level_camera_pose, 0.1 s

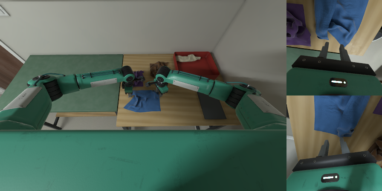R 116 702 422, 2 100 1, -43 0 90, 36. L -94 702 423, -1 100 -1, 0 -1 -100, 36. Base. Head 0 60. Camera 816, 0 87 50, 100 0 0
R529676356502600501457500590036 L477676356499600499500499400036 B500500500 E500500

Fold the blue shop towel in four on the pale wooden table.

R529676353502600500474500596036 L476676354499600499510499400036
